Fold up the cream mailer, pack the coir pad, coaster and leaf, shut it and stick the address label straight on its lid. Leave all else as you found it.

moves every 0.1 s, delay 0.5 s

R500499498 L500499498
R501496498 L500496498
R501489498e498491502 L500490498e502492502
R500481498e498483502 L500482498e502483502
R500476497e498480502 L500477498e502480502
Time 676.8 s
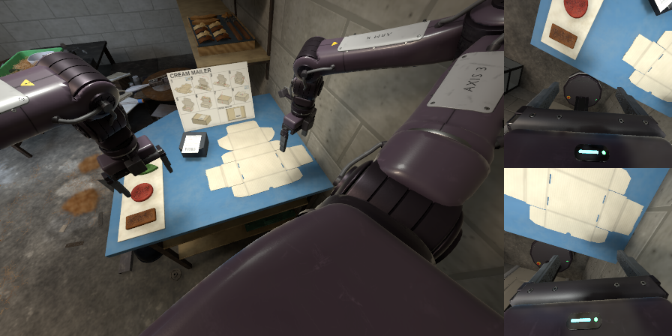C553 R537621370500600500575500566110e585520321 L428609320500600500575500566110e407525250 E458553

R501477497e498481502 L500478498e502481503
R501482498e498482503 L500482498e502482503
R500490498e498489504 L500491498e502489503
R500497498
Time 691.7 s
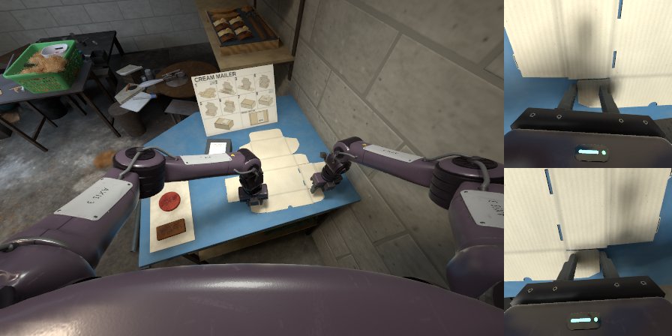C556 R571689342495600500598505517043e601575288 L499689328506600501599494508042e436582302 E500556

R475500470500507501500 L479500489500504499500
R477500472500506501500 L481500490500504499500
R478500475499505501500 L482500490499504500500
R482500479499505501500 L486500493500503500500
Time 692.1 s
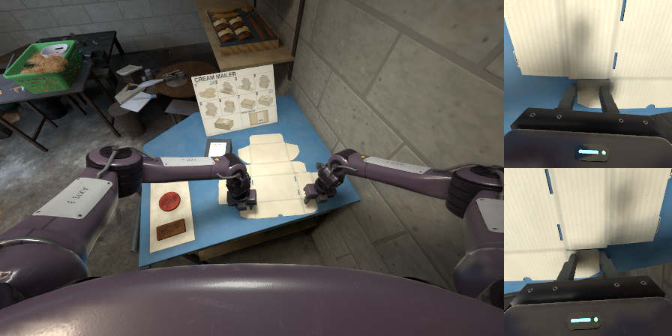C556 R561689328494600500600506506043e605575283 L489689323506600500600494501043e425580301 E500556

R485500483500504501500 L489500494500502499500
R489500488 L493500496
R492499492500501501500 L496500497
R495497496 L499498498500501500500
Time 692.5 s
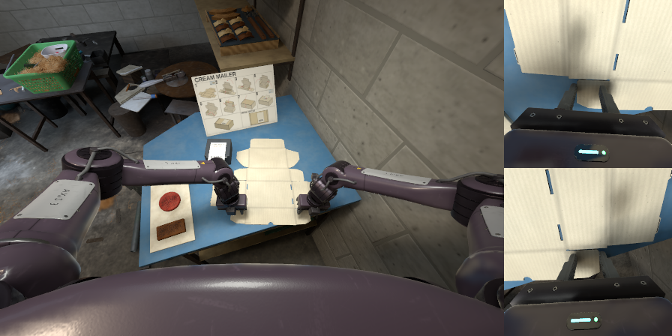C556 R553689317494600501600506497043e607577280 L480689319506600500600494495042e416579299 E500556

R496494498 L501495499
R497490499 L503490500
R495487500e501493504 L504487500
R494485500 L506485499e501492504
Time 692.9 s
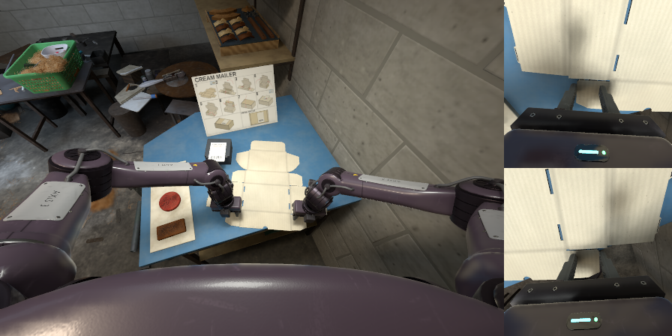C556 R549689313494600501600506493043e607579279 L477689318507600499600493493043e413578298 E500556

R495488498 L505488498500499498500
R500497495500500503500 L499497496500499497500
R505506491500500506500 L493506493500500495500
R506513490500500507500 L492511492500500495500
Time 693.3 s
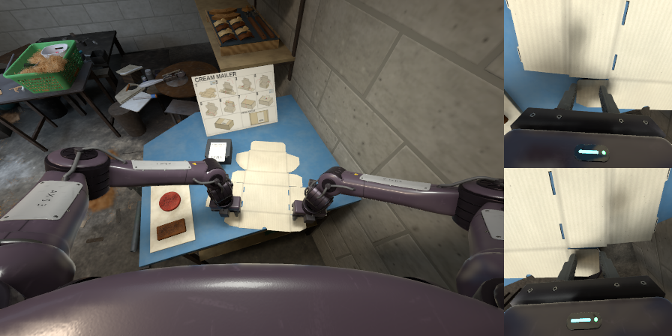C556 R549687312494600501600506492043e608578279 L477687318506600499599494492043e413577298 E500556

R503514493501500506500 L494512493500500496500
R499509496 L499508496500500496500
R497502499500500502500 L503502499500500496500
R495494500500500503500 L504496499499500495500
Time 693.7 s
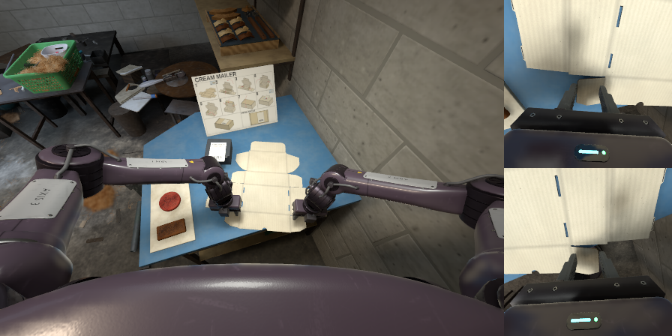C556 R549684311491600501599509492042e609576279 L477684316509600499599491493042e411575298 E500556

R495488500501500506500 L505491499499500493500
R494485500501500510500 L505487499500500490500
R493484499501500513500 L507484498500500487500
R491483499501500515500 L509483498499500486500
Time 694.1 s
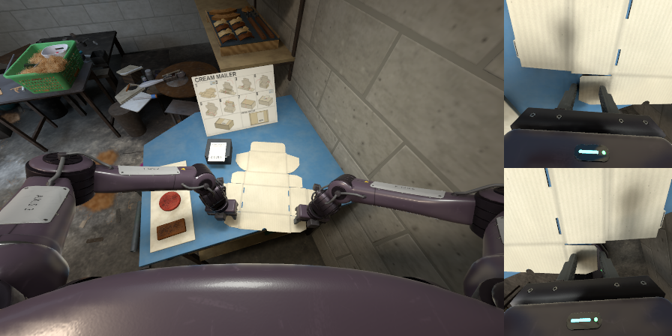C556 R549689309484599501598516493042e612577275 L476688315516599499598484492042e406577294 E500556

R489484499501499515500 L510484498499500485500e486495491
R489486499501499513500 L510485498499500486500
R490487499501500511500 L509487499499500489500
R490488500501500508500 L509489499499500493500
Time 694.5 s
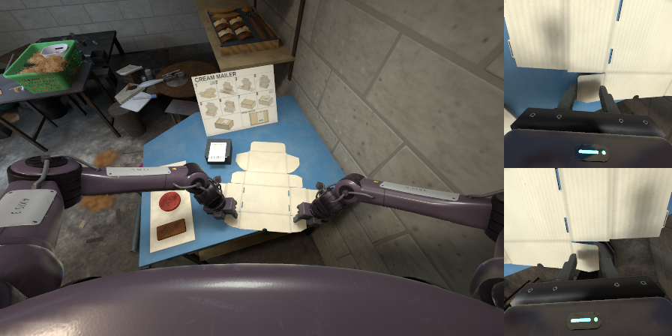C556 R548683309471596502595529492043e617574270 L477683314529596498595471493043e399576290 E500556

R490491500 L510491498500500496500
R486494500500500501500 L513493498
R483496500 L516496498
R482499500 L517499498
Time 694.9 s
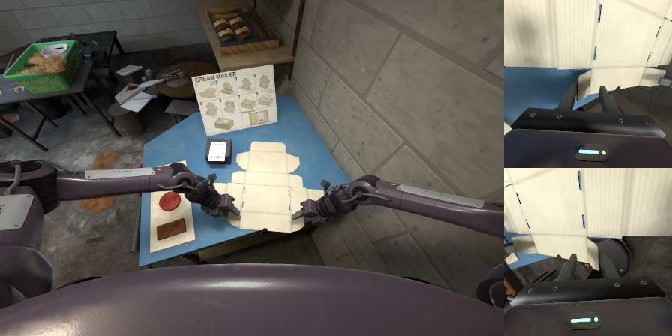C556 R544677309453588503588547494042e620571265 L481677314547588496588453494042e394574287 E500556

R483501501e492505512 L516502498
R484503501 L516504498
R484505500 L516505498
R485508499 L514508498
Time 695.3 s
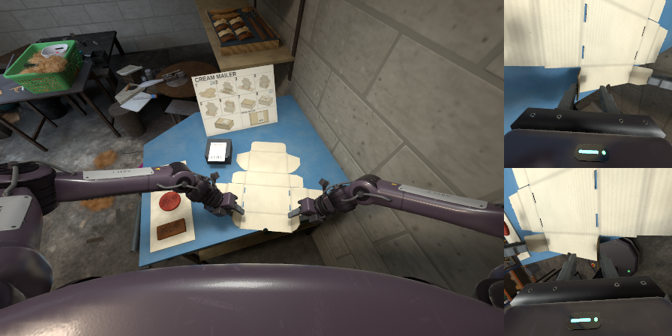C556 R538674310451587504587550494042e619572266 L487674314550587496586450494042e395574288 E500556

R486510500 L513510498
R487512500500500498500 L512511498500500502500
R489513500500500496500 L511513498500500504500
R490514500500500494500 L509515498501500506500e521505510
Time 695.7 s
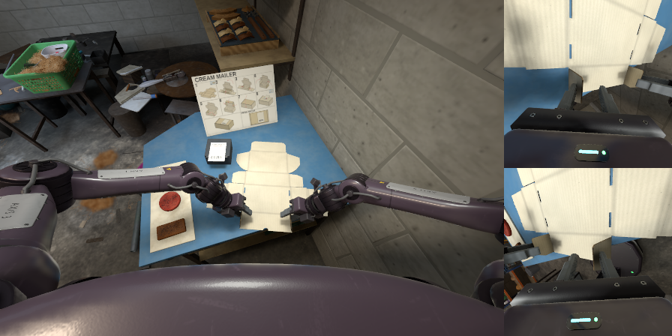C556 R531676310451587504587550494042e616575270 L494676313550587496587450494042e400577290 E500556

R492512500500500494500 L506513499501500506500
R495507499 L503506499
R500500498500500498500 L500499499500500502500
R503491498499500494500 L496491499501500506500
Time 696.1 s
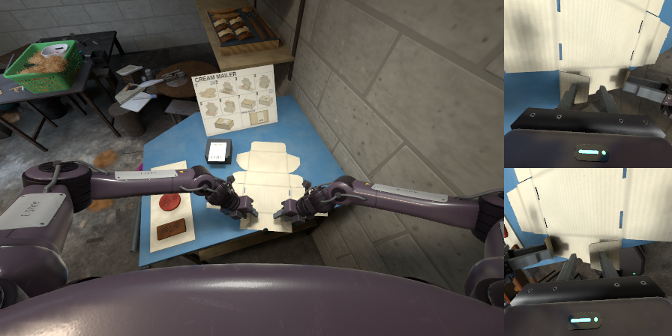C556 R526680311452588504588548494042e613578273 L499680313548588496588452494042e404580292 E500556

R508486498499500489500 L491486500501500510500
R517486498499500485500 L482486500501500514500
R522489498499500485500e496490512 L477489500501500515500
R515493499 L485494500500500509500
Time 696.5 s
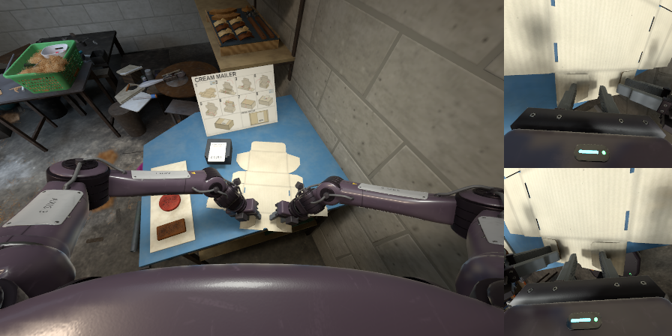C556 R524684311458591503591542494042e608581276 L501684313542591497591458493042e411582294 E500556

R505497499500500497500 L495498500500500503500
L499499499
hold
hold
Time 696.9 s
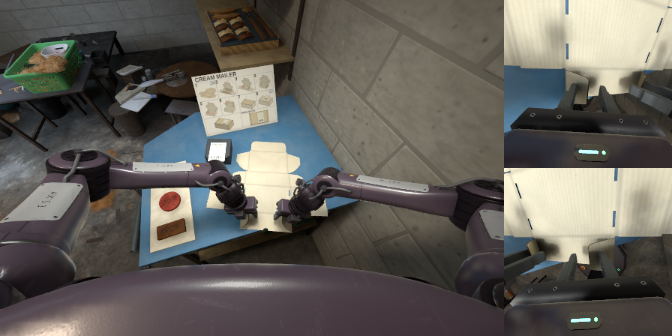C556 R530679310477597502597523493042e607578280 L495679313523597498597477493042e414577298 E500556

hold
R500500500 L499499498
hold
hold
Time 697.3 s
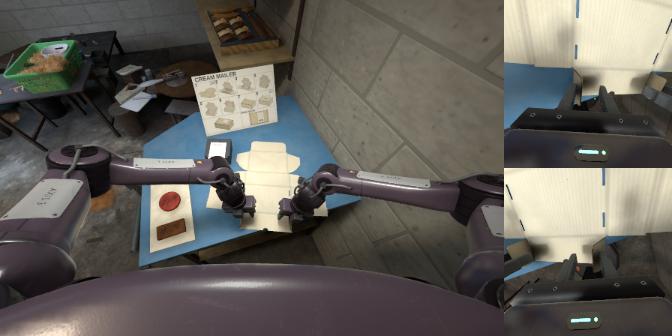C556 R532678310480598502598520493042e607577281 L493678313521598498598479493042e414577299 E500556

R507501500507501495500 L492501500508499504500
R513503500514502490500 L486503501515498509500e501499501
R513503499517503489500 L486503502518498509500e503499502
R511502500518502490500 L489502503520498507500e503501501
R507502503520501492500 L493502504521498505500e501508497
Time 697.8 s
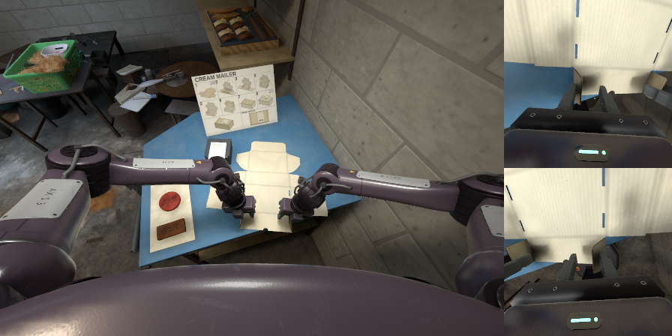C556 R532678310480598502598520493042e607577281 L493678313521598498598479493042e414576299 E500556

R503501505521501494500 L496502505521499503500e498513493
R502501504520501495500e498499504 L497502505520499502500e498512493
R502500504519501495500e490495515 L497500504519499502500e501507497
R502499503513501497500e490496514 L497499502513500502500e502503499
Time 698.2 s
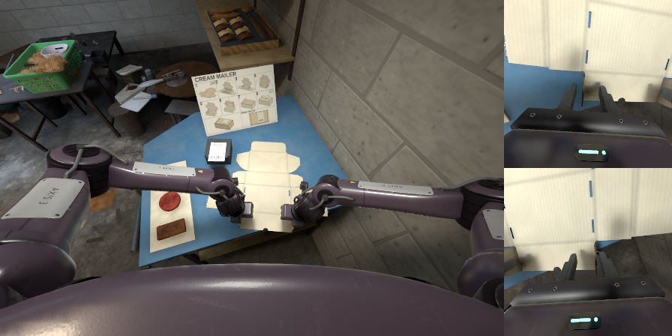C556 R537680311495597525600507493042e609578278 L488679314509597524599493492042e414576299 E500556

R502499501505500499500
hold
hold
hold
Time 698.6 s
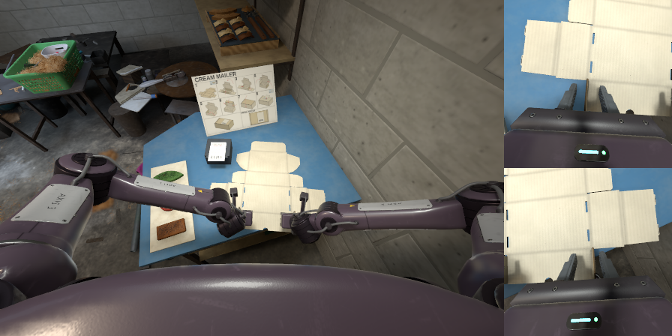C556 R539680313503585552600501493042e607578280 L487680317504585552600499493042e414581297 E500556

hold
R499500499500500500460 L500500499500500499460
R499500499500500500460 L500500499500500499460
R499500499500500500460 L500499499500500500460
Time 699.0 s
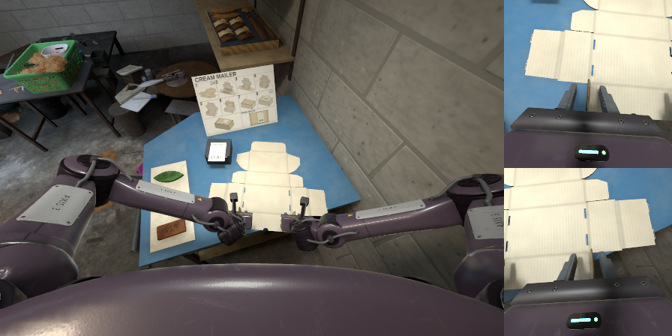C556 R539680314504583556600500492042e606577282 L486680317504583555600501492042e414582297 E500556

hold
R500499499500500500469
L499500499500500500469
hold
hold
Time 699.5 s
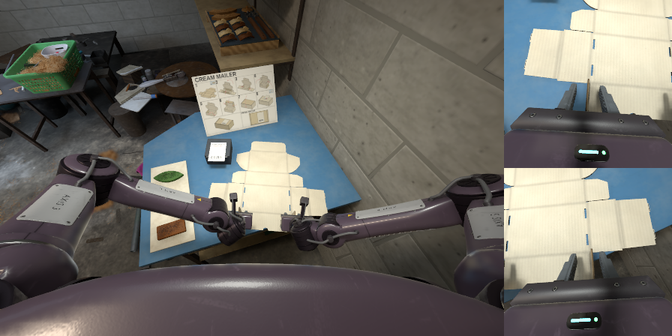C556 R539681314504583556600500493042e606577282 L486680317504583555600500492042e414581297 E500556

hold
hold
hold
hold
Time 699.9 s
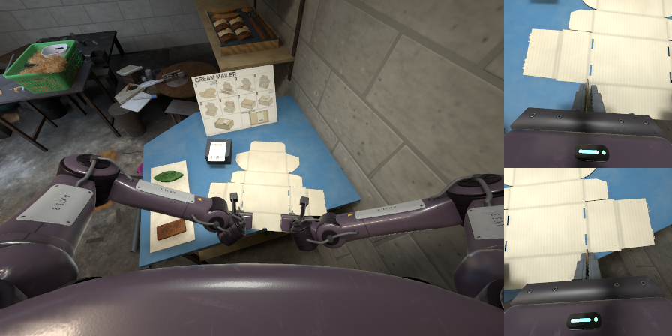C556 R539681314504583556600500492002e606577282 L487680317504583555600500492003e414581297 E500556

R498499498493500500506 L500499499493500501506
R498498497486500501500 L499498497486500501500
R499498493482500502500 L499498493482500501500
R500498491482500502500 L499498491482500501500e503507497
R500499492481499501500 L499499492481499501500
R500499496481499501500 L499500496481499501500
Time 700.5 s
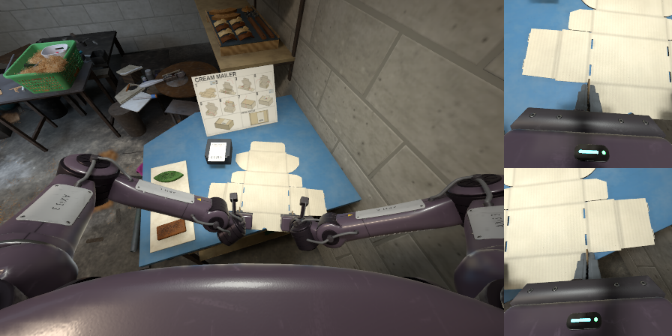C556 R539680314504585552600500492002e608579279 L487680317504585552600501492002e413583295 E500556

R500500500480500501500e485501518 L499501500481500502500
R500500503481500501500 L499501503481500502500
R500501504481500501500 L499502505481500502506
R500501505482500501500 L499502505482500501500
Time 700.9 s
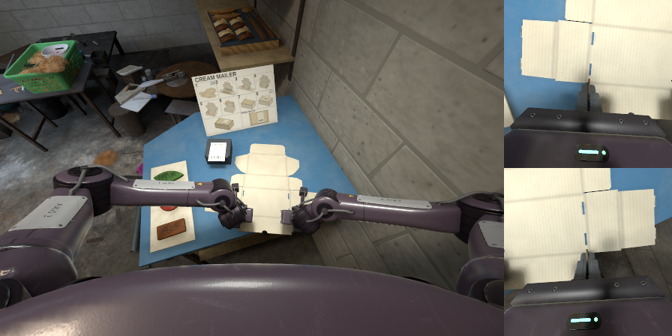C556 R539680312502595532600500492002e609583275 L486679315502595531600500492002e412586293 E500556

R500501505484500500500 L499503505484500501500e524493512
R500502505487500500500e479497518 L499504505486500501500e526489513
R500504507492500500500e484495515 L499505507492500501500e522493509
R501506509e489497510 L499508509
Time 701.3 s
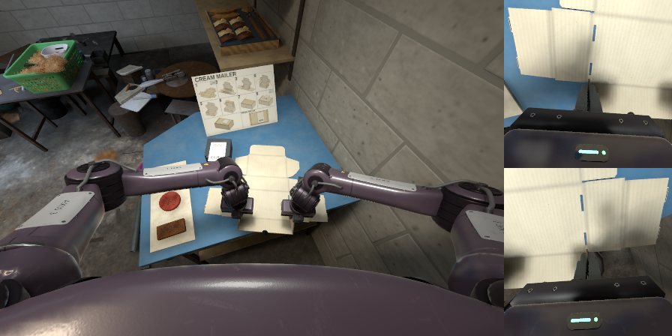C556 R539680312500600499600500492002e601584282 L487679316500600499600500492002e420586296 E500556

R501509512e492499506 L500510511
R501511512502500500506 L500512512
R501512512 L499513512
R501512511 L499513511
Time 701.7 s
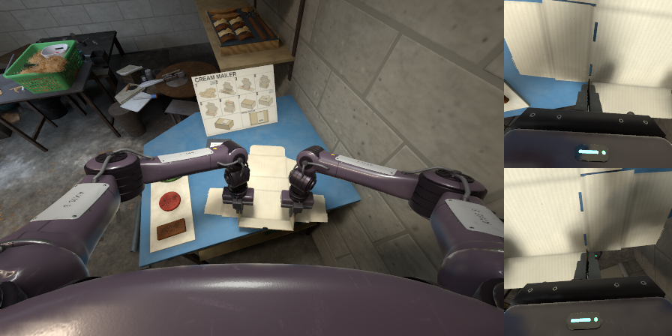C556 R539681314498598478600500493002e593583290 L487680318499598478600499493003e429583301 E500556

R501512509 L499513509
R501512508 L499513508
R501508504 L499509504
R500505501503500499500 L499506501503501500500
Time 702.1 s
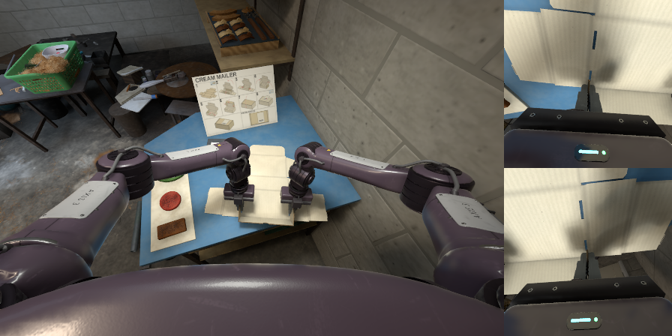C556 R540683319498597477600500493003e590583293 L487682323499597477600500493002e433583302 E500556

R500501498510500499500 L498502498510501500500
R500497495518500498500 L498498495518501499500
R500495492524500498500 L498496492524500498500
R500494490527499498500 L498495490527500498500
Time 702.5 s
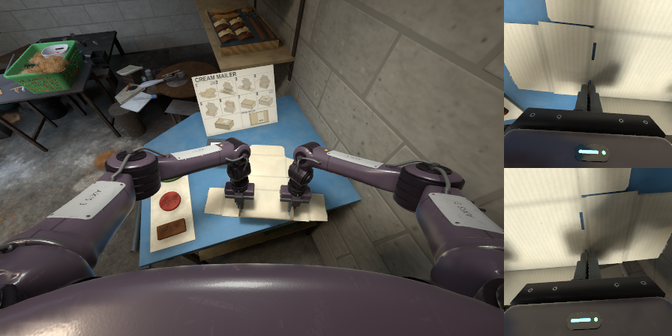C556 R540686321498597478600500492003e588584293 L487685325499597478600500493003e436584302 E500556

R499495489527500498500 L498495489527500498500
R499496489525500498500 L498496489525501498500
R500498492516500499500 L499499492516501499500
L499501496
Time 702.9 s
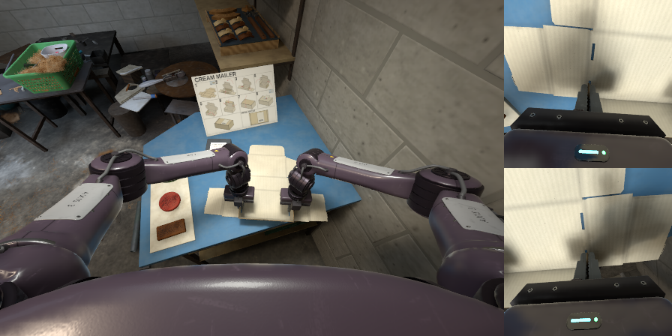C556 R540684320500600500600500493003e598583286 L487684323500600500600500493003e424584299 E500556

hold
hold
R501500501499500500539 L499501501499500500539
R501499505498500500500 L499499505497500500500
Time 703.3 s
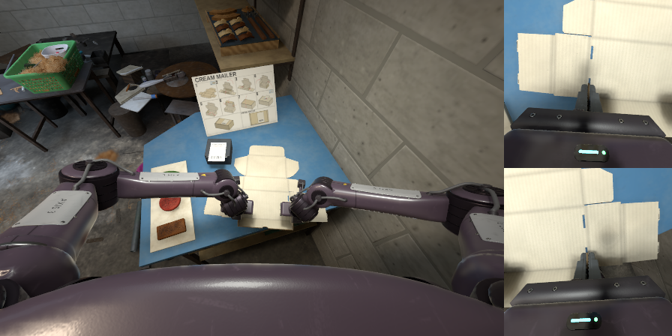C556 R539682318502594533600500493003e607582278 L487681321502594533600500492003e414585295 E500556

R503495513494500500500 L498496514494500500500
R506492519490500500500 L496493520490500501500
R513492520488500501500 L490492522487500500500
R521493518487500502500 L482494521486501499500
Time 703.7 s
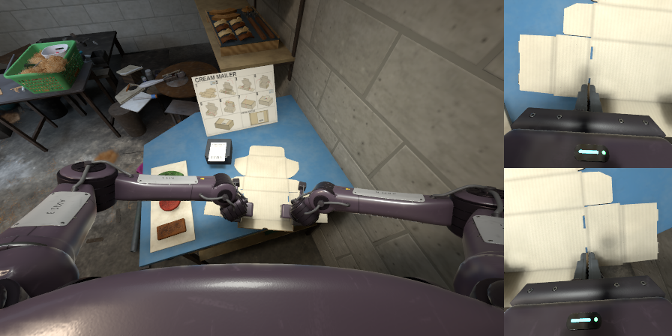C556 R539682317502595532600500493003e607582278 L487681320502595532600500492003e414585295 E500556

R530496511488500503500 L471497515488501499500
R537500503490500503500 L463500508490500498500
R544505497493500503500 L456505503493500497500
R546509494496500503500 L452510501495500497500
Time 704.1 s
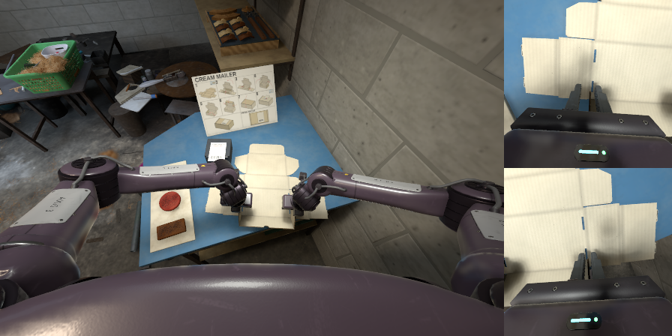C556 R543679324501598519600501493025e605581281 L485679328502598519600499493040e416582297 E500556

R546514493497500503500e514493486 L452515501497500498500e479496489
R542516495 L457516501498500499500
R526511498 L473511500
R509504498
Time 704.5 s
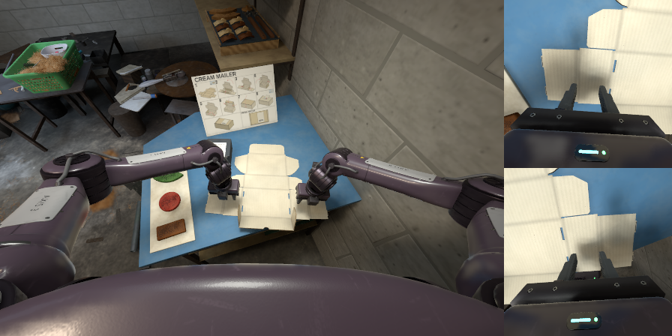C556 R559680327496600504600504493042e609577278 L469679333505600503600495492042e408579294 E500556

R500499499500500500500 L499500499
R499499499
hold
R500500500 L500500500
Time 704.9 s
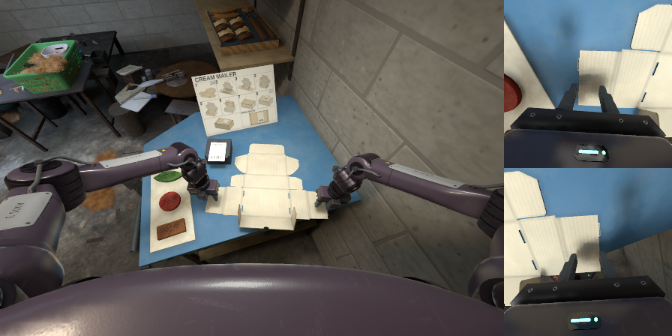C556 R576685325493600501599507493042e614575272 L452685334507600499599493492042e400578290 E500556

R500500506500499500500 L502501503500499500500
R500502512500498500500 L504502506500498500500
R500506509 L503507505
R499510502 L502510501
R496508499 L504507498
R495502499 L504502499
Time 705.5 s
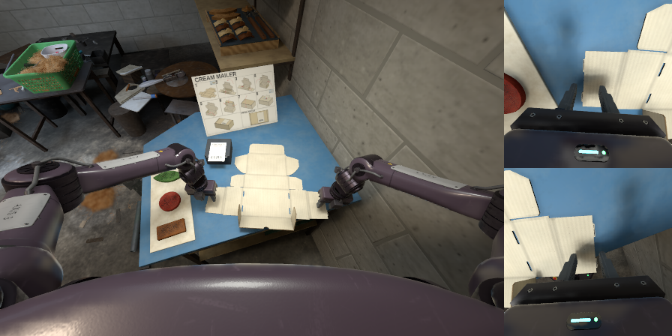C556 R576686325493600501599507493042e614575272 L452686334507600499599493492042e401578290 E500556

R493501499 L505500499
R493500499 L506500499
R494499499 L504499499500500499500
R496496499 L502496499
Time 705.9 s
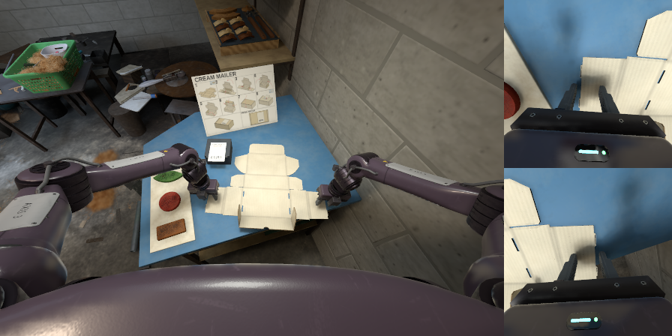C556 R576689328493600500600507494042e612577275 L454689335507600499600493494042e404580291 E500556

R496491499500500504500 L502491499500500496500
R496485500501500507500 L503486499500500493500
R495483500501500508500 L504483499500500492500
R494482499501500508500 L506481498500500492500
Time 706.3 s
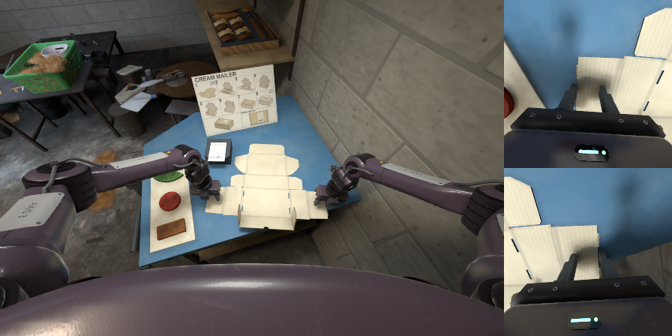C556 R574689329494600500600506494042e611578276 L455689336506600499600494494042e405581292 E500556

R492482499500500507500 L508481499500501493500
R489481500500500506500 L509482499500501494500
R487481501501500506500 L512482499500500494500e497494501
R485481501501499506500 L514482498499500494500e498493502
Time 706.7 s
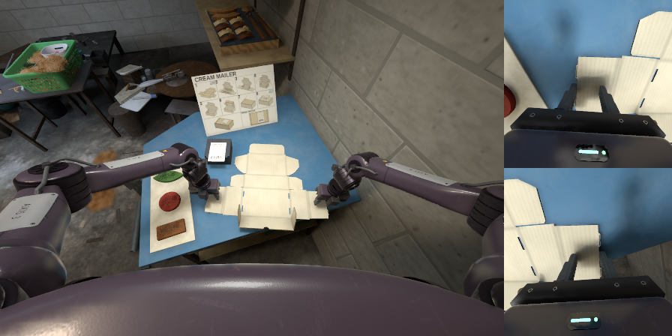C556 R574685329488599501599512494042e614575273 L455685335512599499599488495042e401579289 E500556

R483482501 L516482498499500495500
R484485500500500503500 L515485498500500496500
R495498499500500503500 L504498499
R508512499 L491512499
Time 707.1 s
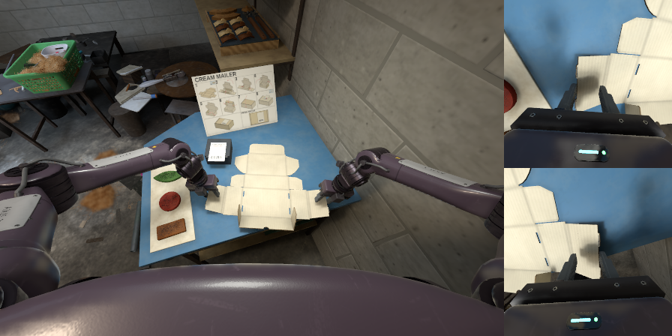C556 R571678329480598501598520494042e616572271 L458678336520598499598480494042e397576288 E500556

R516520498e498503502 L483520499
R517521498 L482521500
R515515498501500501500 L483516500500500499500
R513509497500500502500 L486510500500500498500
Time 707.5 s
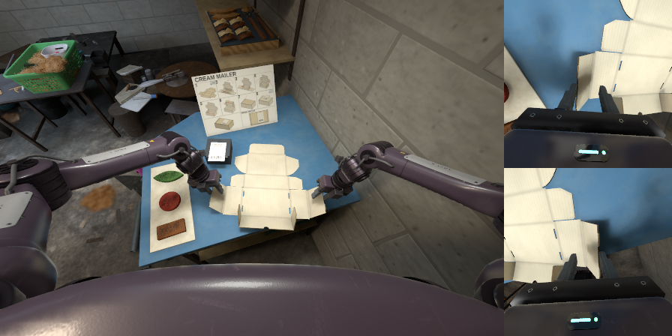C556 R566671329475597501597525494042e617571270 L463671335525597499597475495042e396575289 E500556

R508503499 L491504499
R502500499
hold
hold
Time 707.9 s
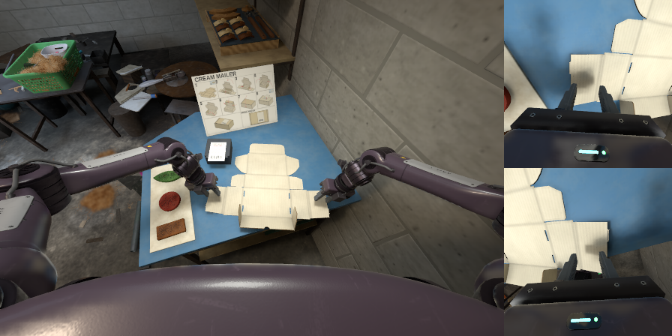C556 R573680329474597501596526495042e617573270 L457680335526597498596474495042e396577286 E500556

R502505499501500503500 L500505499500500497500
R503512500501500505500 L500511499500500494500
R501514500500500505500 L501514499500500494500
R496510500500500505500 L504511499500500495500
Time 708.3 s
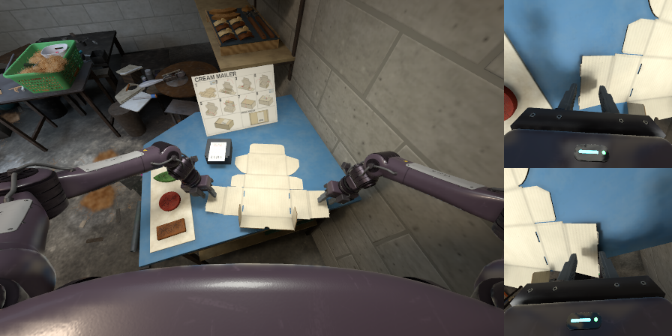C556 R575681329472596501596528494042e617573270 L454681336528596498596472495042e395577285 E500556

R494506499501500504500 L506506499500500496500
R493500499501500503500 L506500499500500497500
R491496499500500503500 L507496499500500497500
R493490500500500503500 L505490499500500497500
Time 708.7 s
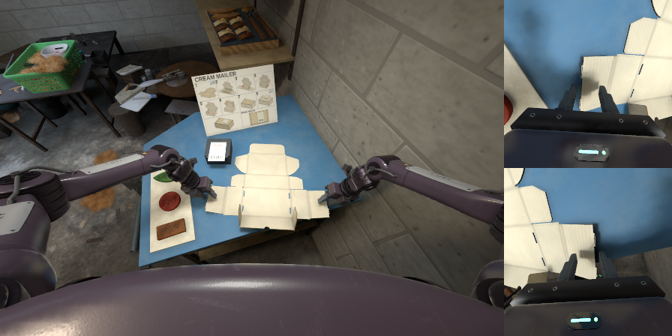C556 R576685329468595502594532495042e617574269 L454685336533594498594467495042e395579285 E500556

R495484500500500503500 L504484499500500496500
R493480499500500504500 L507480498500500495500e495492500
R489477499501500505500 L510478497500500495500
R484475499501500505500 L514476498500500496500
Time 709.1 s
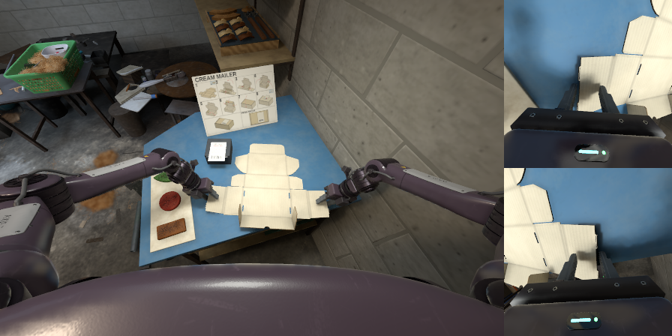C556 R574686329462593502592538495042e616576270 L457686336538593498592462495042e396581285 E500556

R479474500500500504500 L521474498500500496500
R474473501500500503500 L526473498
R472475501 L528474498
R471477500 L528477498
